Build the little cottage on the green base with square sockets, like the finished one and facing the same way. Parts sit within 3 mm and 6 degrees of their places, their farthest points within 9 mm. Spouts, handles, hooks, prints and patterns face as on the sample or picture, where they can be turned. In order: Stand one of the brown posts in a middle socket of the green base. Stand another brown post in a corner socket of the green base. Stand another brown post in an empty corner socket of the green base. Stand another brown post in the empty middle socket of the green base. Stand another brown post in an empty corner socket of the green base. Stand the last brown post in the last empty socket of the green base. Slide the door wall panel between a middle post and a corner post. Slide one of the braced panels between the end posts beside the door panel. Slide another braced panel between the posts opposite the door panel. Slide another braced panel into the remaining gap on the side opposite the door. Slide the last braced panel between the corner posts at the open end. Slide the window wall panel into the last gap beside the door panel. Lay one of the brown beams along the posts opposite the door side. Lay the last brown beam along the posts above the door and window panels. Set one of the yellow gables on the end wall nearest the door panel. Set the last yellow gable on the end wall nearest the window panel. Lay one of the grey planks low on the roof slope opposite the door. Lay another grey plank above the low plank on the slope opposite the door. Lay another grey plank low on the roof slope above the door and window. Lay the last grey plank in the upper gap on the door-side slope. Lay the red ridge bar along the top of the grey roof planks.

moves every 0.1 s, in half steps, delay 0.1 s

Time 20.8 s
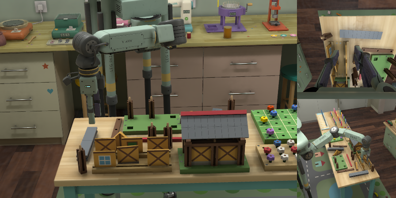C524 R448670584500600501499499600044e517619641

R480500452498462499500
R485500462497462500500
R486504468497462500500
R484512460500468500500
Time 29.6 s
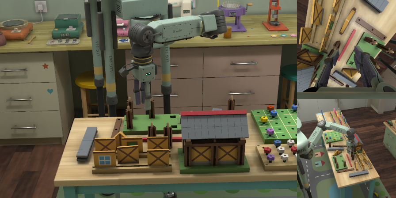C524 R492671607500600501455499589044e558618668

R523534465498486499500
R514538480
R505526493
hold
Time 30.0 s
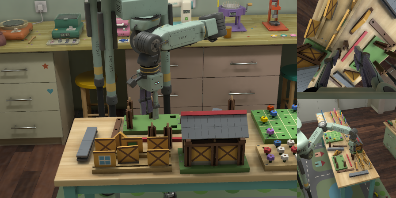C524 R497677600500600501445500583044e558621666

R500502500
hold
R500502500
R500518500499504502500
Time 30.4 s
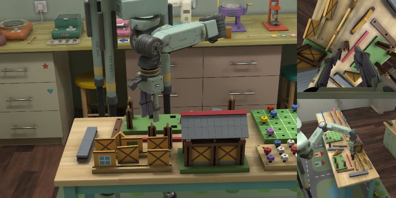C524 R497678600501600500445500583044e558621666

R500538500499506502500
R502556501
R500564500500502500485
R500554500
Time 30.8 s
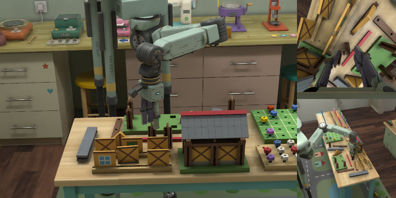C524 R497687600500600500447500585044e559625666

R498538499
R500518500
hold
hold
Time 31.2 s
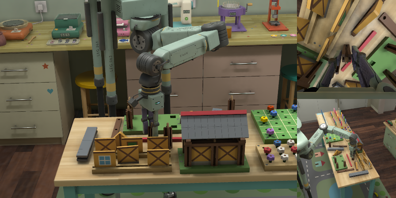C524 R497694599500600500448500585029e560629665

R500500500500500500480
hold
hold
hold
hold
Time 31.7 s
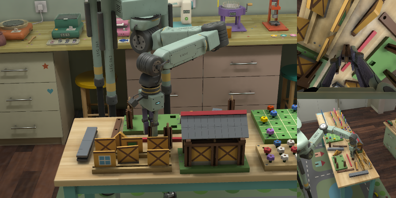C524 R497694600500600500448500585022e560629665

hold
hold
hold
R500478500
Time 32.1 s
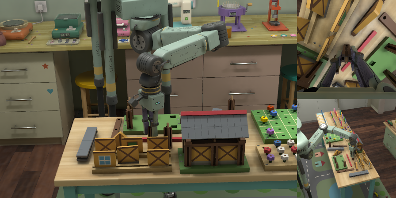C524 R497694600500600500448500585021e560629665

R499456504
R498450523500508500500
R497458547500518500500
R497468557500528500500
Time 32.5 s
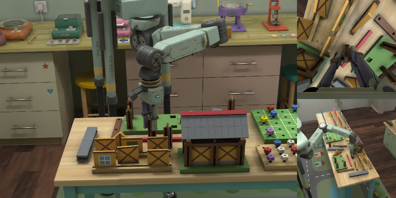C524 R497687601500600500449500586021e560625666

R497476557500534500500e523498531
R497482559502536501500e522506528
R497484564502536501500
R496488558502536501500
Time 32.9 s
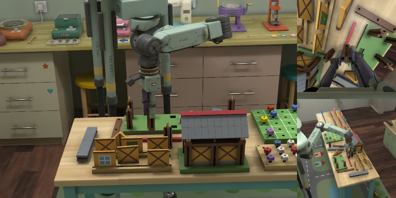C524 R497681614500600499470501595021e565624673

R495494553501536498500
R498506552501530498500
R498516552502522501500
R498530538502512501500
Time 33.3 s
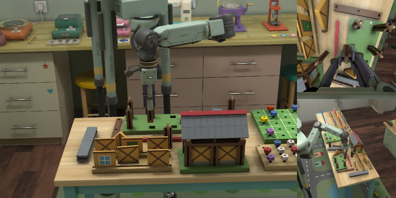C524 R496680625500600499495501600021e569625679

R497538518
R498528506
hold
hold
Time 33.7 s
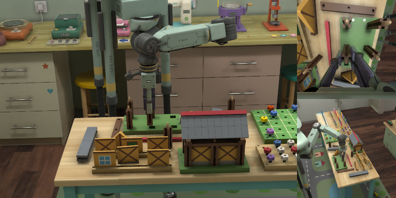C524 R496686631500600500500500600021e571628681

hold
R508506499500502500500
R514512498
R510514500
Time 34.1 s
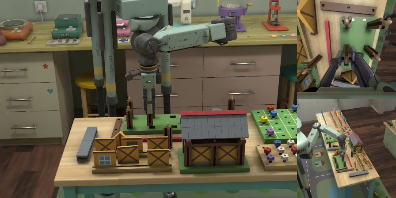C524 R496687631500600500501500600021e571629681

R503514500
R500518500
R500522500
R500522500
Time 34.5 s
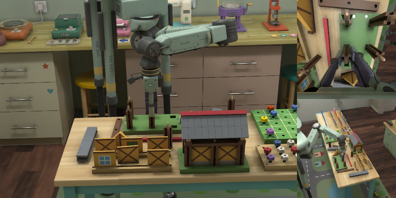C524 R497690631500600500501500600021e572630682

R500522500
R500518500
hold
hold
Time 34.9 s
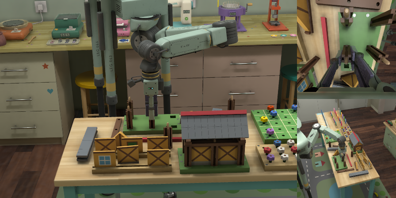C524 R497693631500600500501500600021e572632681

hold
R501504498
R501502498500500500515
R501500498
hold
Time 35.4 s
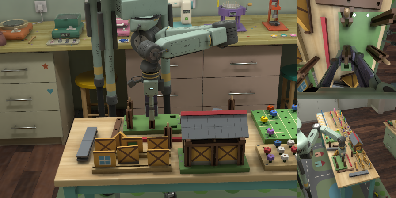C524 R498693630500600500501500600023e572632681

hold
hold
hold
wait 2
R500482500
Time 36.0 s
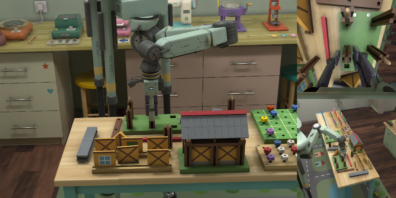C524 R498693630500600500501500600036e572632682

R500464500
R500450500
R500448500
R500444500
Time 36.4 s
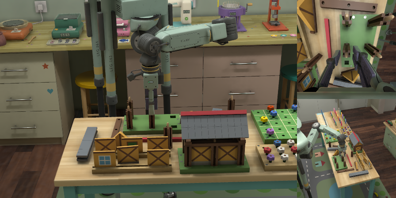C524 R498685630500600500501500600036e572629682

R502442497500502500508
R509450480500508500500
R516462460500514500500
R518476454500524500500
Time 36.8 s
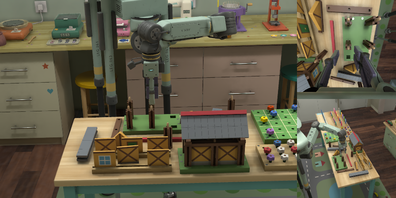C524 R499674628500600499505501600044e571624683

R519488455500534500500
R520494451500538500500
R524496446501538498500
R524496441500538497500
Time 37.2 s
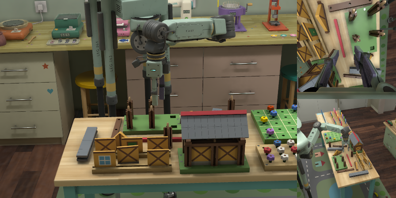C524 R503671617499600500528500596044e569625679

R523496443498536499500
R519498452498536499500e489496485
R517502458500536500500e488486489
R518510457498532499500e488492486
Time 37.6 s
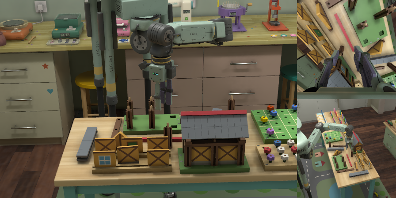C524 R507670606500600500553500585044e566627673

R521520453498524499500e490508483
R515534464e496518488
R508538481500504500500
R502526494
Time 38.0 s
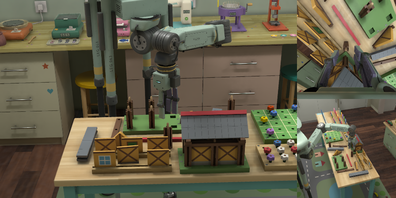C524 R511676598500600501564499577044e564628670

hold
R500500500
hold
hold
hold
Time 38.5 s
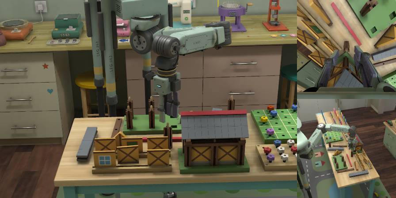C524 R511678598500600500565500576044e564629669

R500518500
R500540500497498500500
R500558500
R500562500500500500485
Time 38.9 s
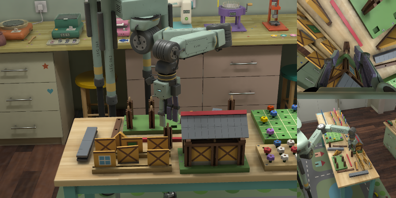C524 R511683598500600499564501577044e565631670

R502556501
R500540500
R500520500
hold
